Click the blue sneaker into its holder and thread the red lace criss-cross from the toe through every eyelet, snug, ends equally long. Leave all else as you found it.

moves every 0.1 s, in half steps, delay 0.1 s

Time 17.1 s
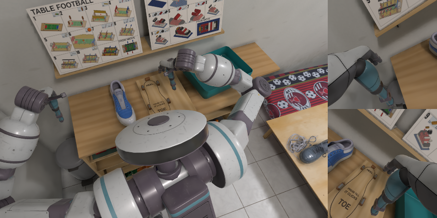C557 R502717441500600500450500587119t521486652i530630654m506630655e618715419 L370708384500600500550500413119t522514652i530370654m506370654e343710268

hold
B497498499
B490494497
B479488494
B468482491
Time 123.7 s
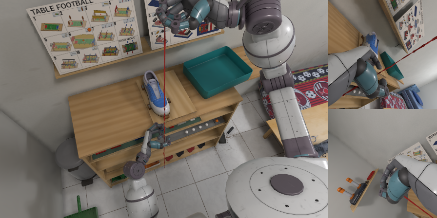C557 R496580365417517447446500584000t524550633i529564635m509556578e616666397 L503741369592504539539500408021t524471633i525413635m509446593e495795227

hold
L491500497
L484500492t500498500i500502500
L486500493t500495500i501505500
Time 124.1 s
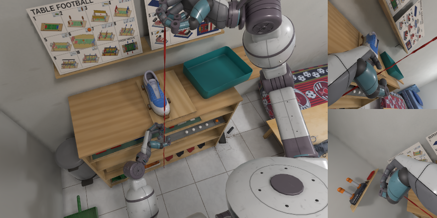C557 R496580365417517447446500584000t524550633i529564635m509556578e616666397 L503741369592504539539500408021t524471633i525413635m509446593e494794227

hold
Li501505500
Lt500498500i500505500
Li500505500
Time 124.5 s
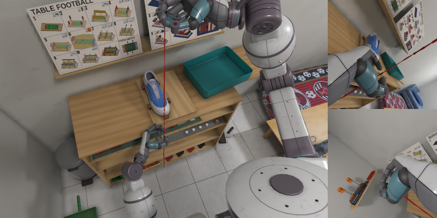C557 R496580365417517447446500584000t524550633i529564635m509556578e616666397 L501741368592504539539500408014t524466633i526418635m509446593e493794226

Lt500498500i500505500
Lt500497500i501505500
Lt500497500i501505500
Lt500496500i501505500
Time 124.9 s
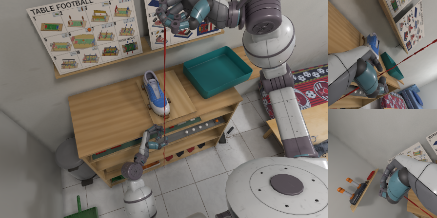C557 R496580365417517447446500584000t524550633i529564635m509556578e616666397 L501741368592504539539500408008t524464633i526424635m509446593e493794226

Li500505500
Lt500496500i500505500
Lt500496500i501505500
Lt500495500i501505500
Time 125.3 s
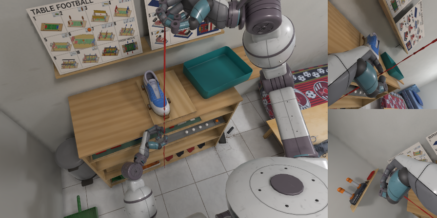C557 R496580365417517447446500584000t524550633i529564635m509556578e616666397 L501741368592504539539500408001t524460633i527430636m509446593e493794226

Lt500495500
Lt500495500
Lt500495499i500503499
Lt499495500i500504499
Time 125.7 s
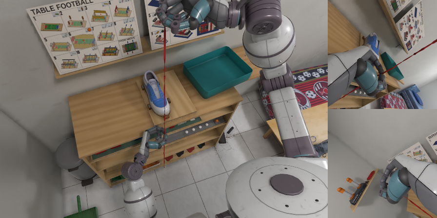C557 R496580365417517447446500584000t524550633i529564635m509556578e616666397 L501741368592504539539500408000t524455634i528435636m509446593e493794226

Lt500494499
Lt500497498i500503498m500500499
Lt500495497i501506497m500500497
Lt501493496i502507496m500501496
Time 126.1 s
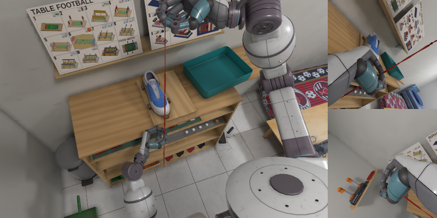C557 R496580365417517447446500584000t524550633i529564635m509556578e616666397 L501741368592504539539500408000t524453634i528435636m509446593e493794226

Lm500500496
Lm500500496
Lm500500496
Lm500500496
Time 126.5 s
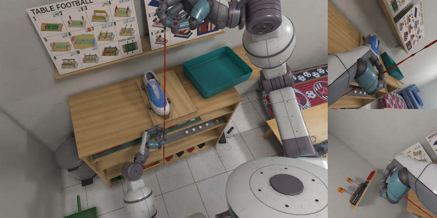C557 R496580365417517447446500584000t524550633i529564635m509556578e616666397 L501741368592504539539500408000t525452633i529436635m509446588e493794226

Lm500500496
Lm500500496
Lm500500496
hold
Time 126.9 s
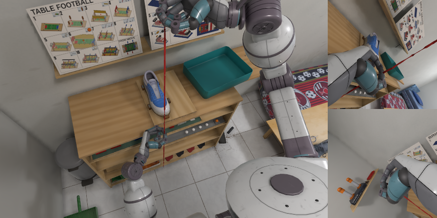C557 R496580365417517447446500584000t524550633i529564635m509556578e616666397 L501741368592504539539500408000t525452633i529436635m509446583e493794226

Lm500499498
Lm500499498
Lm500498498
hold
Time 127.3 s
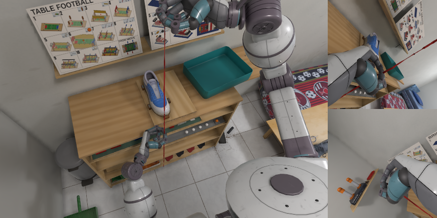C557 R496580365417517447446500584000t524550633i529564635m509556578e616666397 L501741368592504539539500408000t525452633i529436635m509445580e493794226

hold
hold
hold
hold
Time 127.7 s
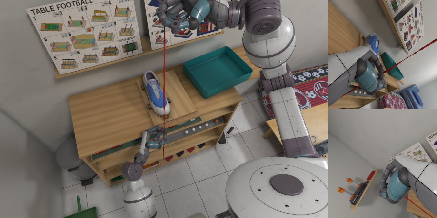C557 R496580365417517447446500584000t524550633i529564635m509556578e616666397 L501741368592504539539500408000t525452633i529436635m509444578e493794226

hold
hold
hold
hold
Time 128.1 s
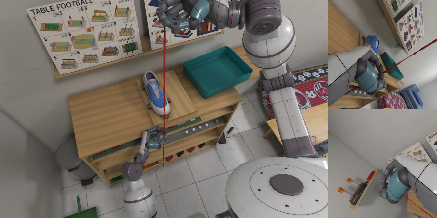C557 R496580365417517447446500584000t524550633i529564635m509556578e616666397 L501741368592504539539500408000t525452633i529436635m509444578e493794226

hold
hold
hold
hold
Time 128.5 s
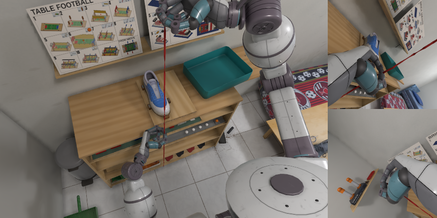C557 R496580365417517447446500584000t524550633i529564635m509556578e616666397 L501741368592504539539500408000t525452633i529436635m509444578e493794226

hold
hold
hold
hold
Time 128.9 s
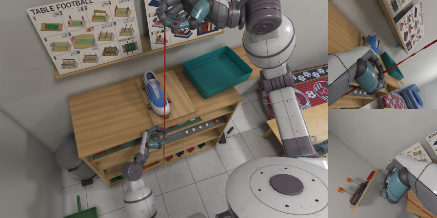C557 R496580365417517447446500584000t524550633i529564635m509556578e616666397 L501741368592504539539500408000t525452633i529436635m509444578e493794226

hold
hold
hold
hold
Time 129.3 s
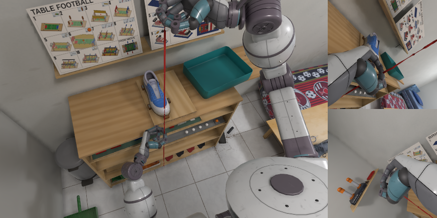C557 R496580365417517447446500584000t524550633i529564635m509556578e616666397 L501741368592504539539500408000t525452633i529436635m509444578e493794226

hold
hold
L477450492499500502500
L457400483499502504500
L446374479497502508500e404472542
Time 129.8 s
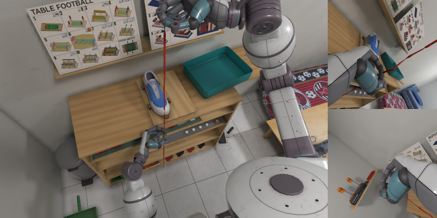C557 R496580365417517447446500584000t524550633i529564635m509556578e616666397 L500738367592504539539500408000t525452633i529436635m509444578e491794227

L448376479497502508500
L448376479498502506500
R502506501 L448378479499502504500
R497532503 L449376477501502504500e401444550
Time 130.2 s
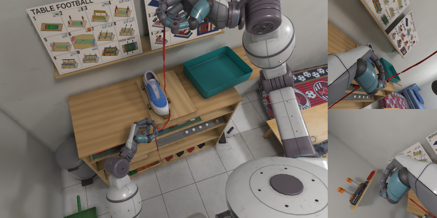C557 R496580365417517447446500584000t524550633i529564635m509556578e616666397 L489712363592509537537500407000t525452633i529436635m509444578e470786236

R494562506 L451376478500504506500e403438552
R494580511 L450378480498504506500e403428550
R495580509 L447378481498502506500e405420547
R495580507 L448380479498502506500e410416542
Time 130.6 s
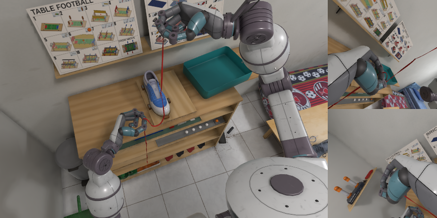C557 R495591366417517447446500584000t524550633i529564635m509556578e619675397 L478686358593514535535501406000t525451633i529436635m509444578e449773246

R494580504 L446380479498502506500e414410539
R494580506 L445382482498502506500e419404537
R493580508 L441386485499500508500e425400532
R493580508 L441388487499500510500e430396528
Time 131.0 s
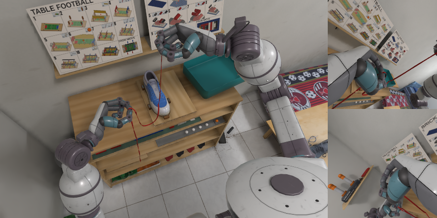C557 R494607367417517447446500584000t524550633i529564635m509556578e623688397 L467662353592519534534501406000t525451633i529436635m509444578e430754255

R494580506 L441390487497500509500e436392524
R494580506 L439390487497498509500e442392520
R493578508 L439392487497498509500
R492574512 L438392488499500508500
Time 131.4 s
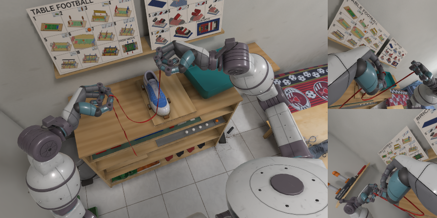C557 R493624369417517447446500584000t524550633i529564635m509556578e627701395 L454639351591526533534501406000t525451633i529436635m509444578e417731260

R488568515 L438396490499500508500
R482558526500502500500 L437412497499498510500
R477546534499504502500e503530491 L437432503497498509500
R472536541499504502500 L436458513497498509500
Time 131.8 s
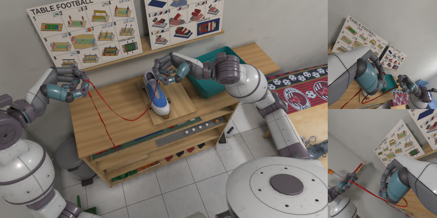C557 R490639372417517447447500584000t524550633i529564635m509556578e629712392 L441618349589533532533502406000t525451633i529436635m509444578e409708264

R470532547499504502500 L434478523497498509500
R468530548497504501500 L433494531498498512500
R468530548497506501500 L431504537498498512500
R470528547 L431510537499498510500
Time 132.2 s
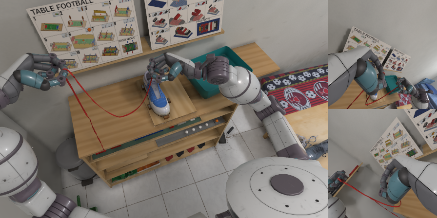C557 R484646382415516449449500586000t524550633i529564635m509556578e628717390 L427612353586540531533502406000t525451633i529436635m509444578e407696268

R470530547500506500500 L432510535497498509500
R469530546499506502500 L432508535496498511500
R469530546499506502500e485514495 L437508533498500512500
R470530547499506502500e486510497 L462506523
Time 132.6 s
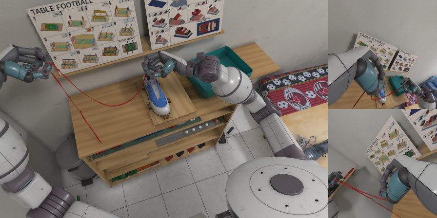C557 R478652391414515452452500587000t524550633i529564635m509556578e624721389 L413614360583547530533502406000t525451633i529436635m509444578e407689272

R474526544499506502500e486510497 L488504510499498504500
R482518526
R493504508 L501498498
hold
